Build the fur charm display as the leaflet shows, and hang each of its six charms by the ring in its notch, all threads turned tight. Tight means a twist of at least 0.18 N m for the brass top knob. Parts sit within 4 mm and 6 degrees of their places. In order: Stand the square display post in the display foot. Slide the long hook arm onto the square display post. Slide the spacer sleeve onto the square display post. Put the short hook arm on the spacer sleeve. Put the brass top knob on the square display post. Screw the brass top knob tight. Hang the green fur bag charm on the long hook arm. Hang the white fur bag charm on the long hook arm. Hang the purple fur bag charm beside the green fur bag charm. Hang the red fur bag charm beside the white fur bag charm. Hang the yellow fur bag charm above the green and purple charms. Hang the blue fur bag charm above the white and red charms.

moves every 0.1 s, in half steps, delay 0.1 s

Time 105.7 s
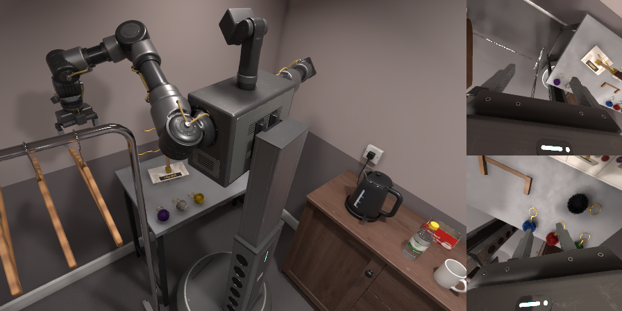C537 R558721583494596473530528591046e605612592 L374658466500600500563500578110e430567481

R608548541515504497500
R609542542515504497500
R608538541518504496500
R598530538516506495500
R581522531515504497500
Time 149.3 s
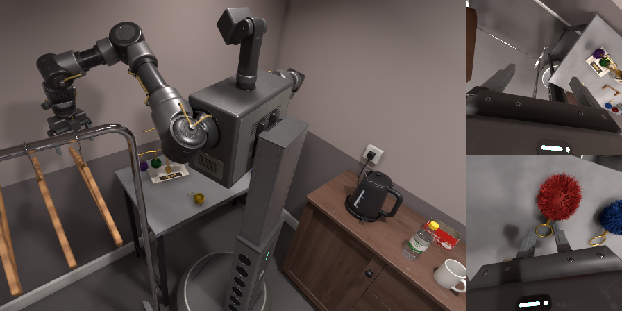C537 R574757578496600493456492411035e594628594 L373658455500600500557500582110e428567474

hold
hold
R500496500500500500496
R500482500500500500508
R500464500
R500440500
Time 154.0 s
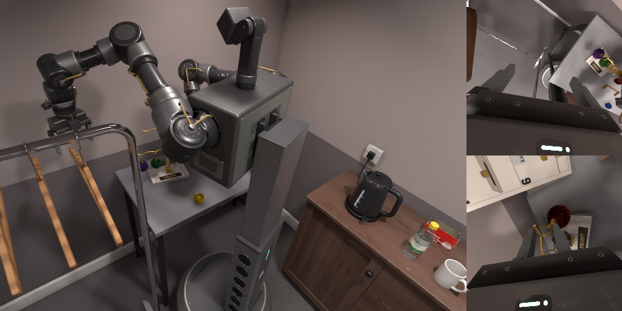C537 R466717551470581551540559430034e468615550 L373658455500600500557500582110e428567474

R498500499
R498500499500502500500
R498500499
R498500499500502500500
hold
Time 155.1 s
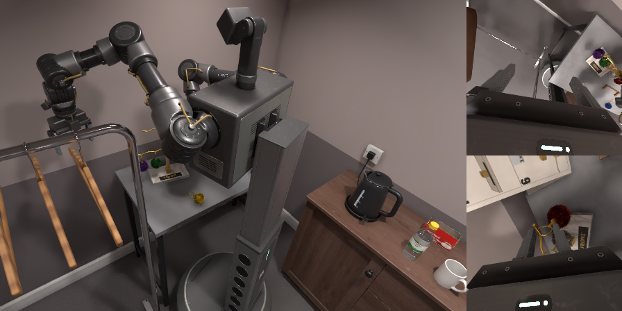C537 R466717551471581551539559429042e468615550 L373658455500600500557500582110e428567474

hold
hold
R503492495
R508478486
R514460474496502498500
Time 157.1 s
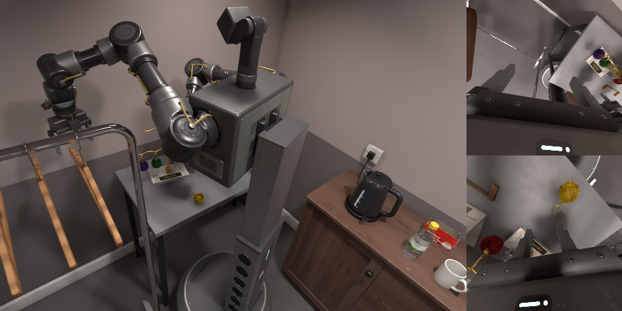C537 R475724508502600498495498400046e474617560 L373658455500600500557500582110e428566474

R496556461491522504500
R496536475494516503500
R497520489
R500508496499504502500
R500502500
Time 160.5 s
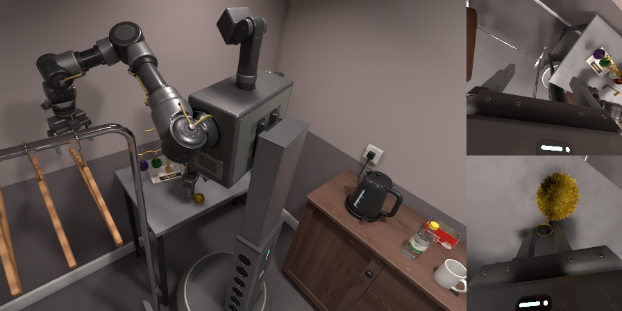C537 R474757499498600493478493403035e484653555 L373658455500600500557500582110e428567474

R500484500
R500466500500500500496
R500442500500498500508
R500422500
R502410501500500500500
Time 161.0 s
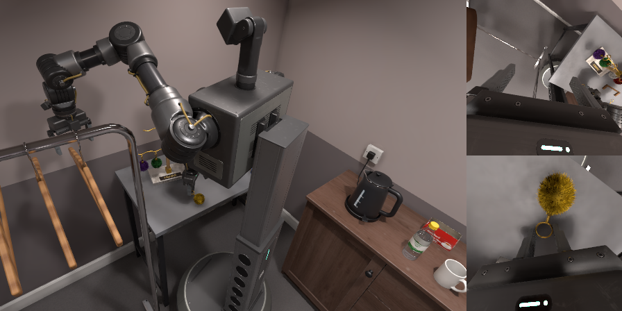C537 R474751499498600493479493403034e483649557 L373658455500600500557500582110e428567474

R500402500500498500500
R492400502499486506500
R482402504499472513500e476416514
R465404510502466517500
R449404513503464520500
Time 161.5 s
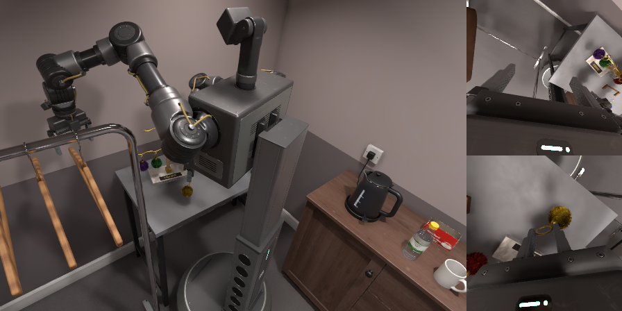C537 R471725500492599492491491401034e477627561 L373658455500600500557500582110e428567474

R432404515507466520500
R422408517509470521500
R415410517512474520500
R413416516514476519500
R410418514520480518500
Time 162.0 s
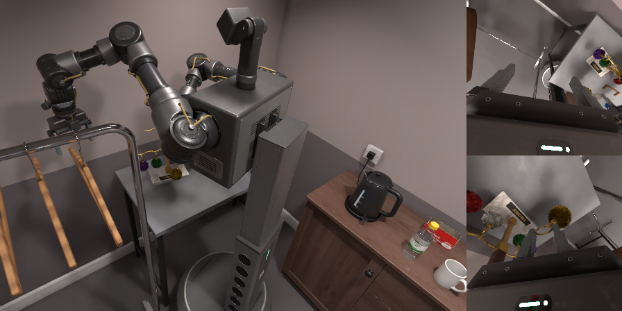C537 R456704504479598495516498401034e474610563 L373658455500600500557500582110e428567474

R408418514523482517500
R405418514526486514500e479418447
R404424518529490514500e479424438
R400428520533494511500e477418417
R400440528536496509500e478426406
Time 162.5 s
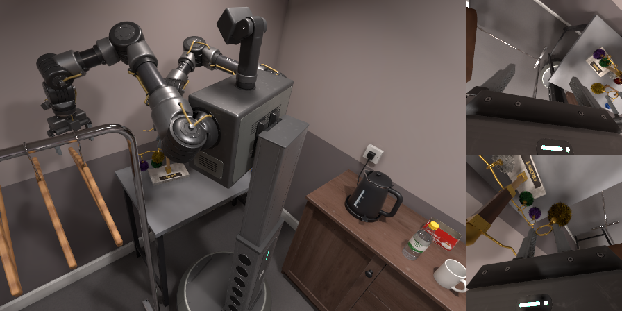C537 R433684508466594510529520407034e470590552 L373658455500600500557500582110e428566474

R404460538540498506500e476454402
R412486548541502504500
R439512549536504501500
R464528544530504500500
R487528532521504500500
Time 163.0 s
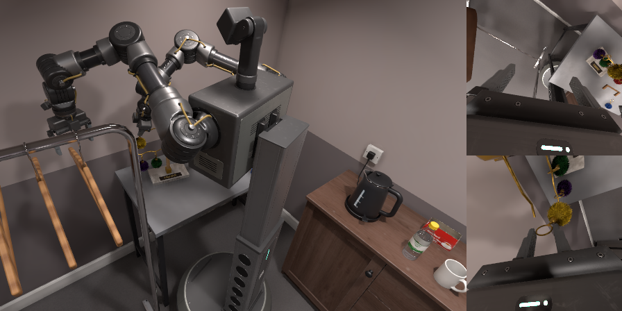C537 R411676517463585538529550418034e464583531 L373658455500600500557500582110e428567474

R499518518512502500500
R503508506
R503502504503500499500
R502502501
hold
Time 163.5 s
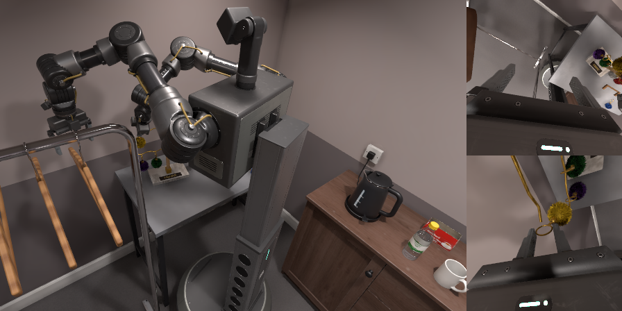C537 R409680522464580547528558423034e462587526 L373658455500600500557500582110e428567474

hold
hold
R508504502507498499504
R515506506513496501500
R532508513516494500500
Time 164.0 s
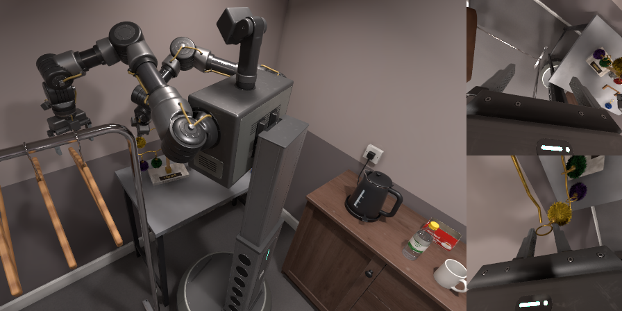C537 R410680522464580549528559424034e462587526 L373658455500600500557500582110e428567474

R546506521513494501500
R545510522507498499500
R533514518
R518514510
R507512504
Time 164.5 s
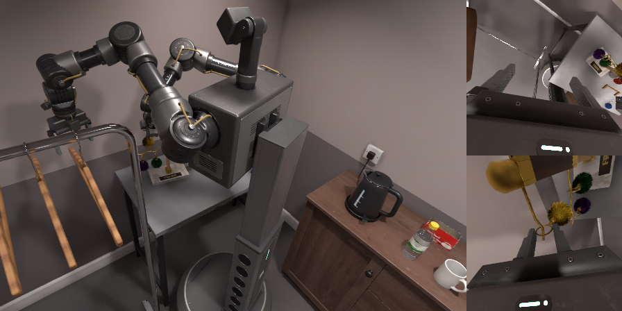C537 R418683526463575554530565431033e462588526 L373658455500600500557500582110e428567474

hold
hold
hold
hold
hold
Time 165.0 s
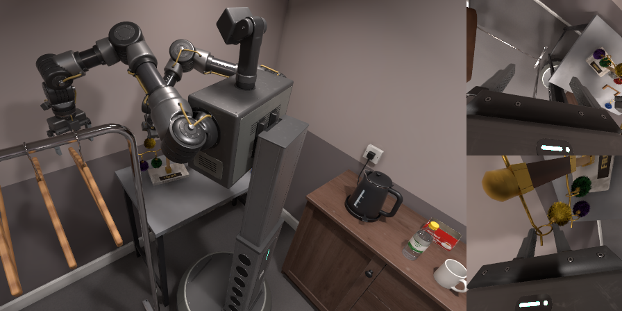C537 R419684526463575554531565430033e462589527 L373658455500600500557500582110e428567474

hold
R500500500500500500513
hold
hold
hold
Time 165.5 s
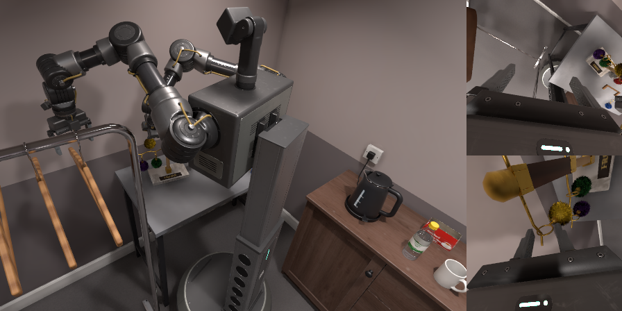C537 R419684526463575554531565430046e462589527 L373658455500600500557500582110e428567474

R508486490
R520462472e504464480
R538450459495500497500e512432474
R561460456482500492500e519430503
R580484466470500488500
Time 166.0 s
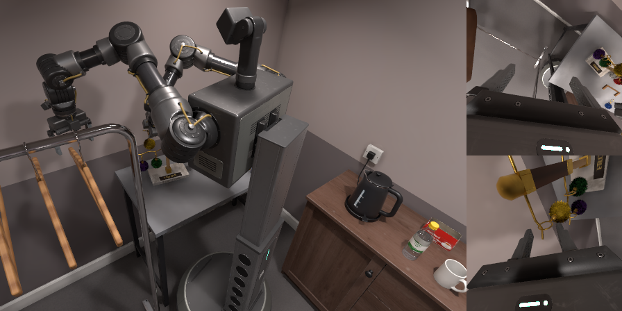C537 R422679522463576553531564430046e463583524 L373659455500600500557500582110e428567474

R596510479463502484500
R603532495459502482500
R607544504457504483500
R611552510459506484500
R611556513461506483500
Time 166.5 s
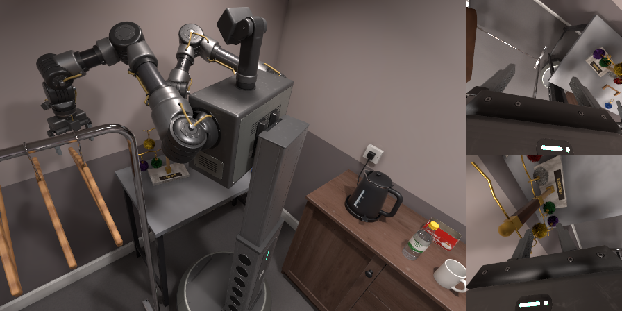C537 R445681518473592528536537414046e469578543 L373658455500600500557500582110e428567474

R610560519464508483500
R608562527465510485500
R604564534469510485500
R603566541473512487500
R598564542475512487500
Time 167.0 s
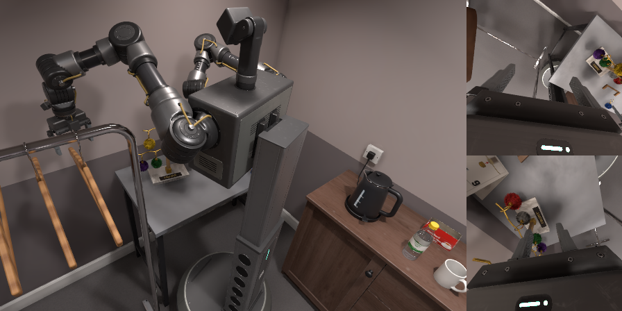C537 R472696523486599501532505405046e484595574 L373658455500600500557500582110e428567474

R597562544479514488500
R596560546482516488500
R597560548485516490500
R595560552489518492500
R595558555491518491500e648552542
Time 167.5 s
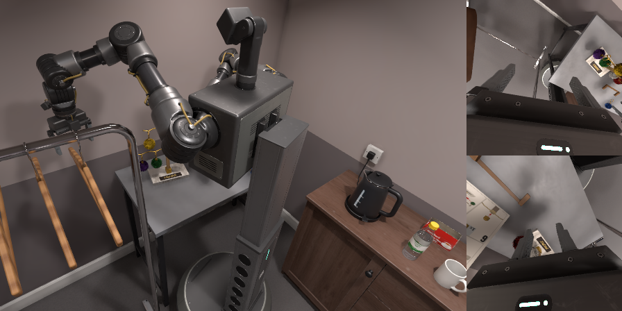C537 R496711534495599484520486403046e515614597 L373658455500600500557500582110e428567474

R595554555496520491500e656554531
R597552556498522492500
R602550556502524492500
R600544555504524493500
R604540552507526495500e637506491
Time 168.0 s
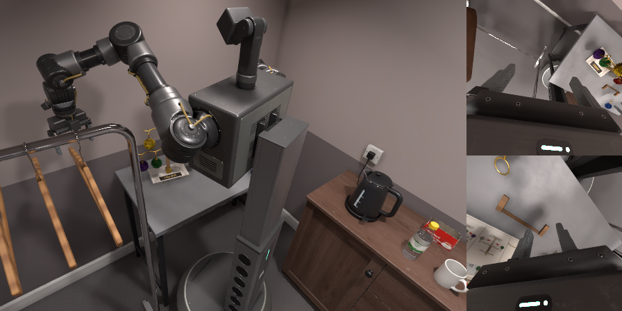C537 R522726549499598481499481402046e558625604 L373658455500600500557500582110e428567474

R606536551509528496500
R603530545511528497500
R591522538512526500500
R568514526511520501500
R542510514509512500500
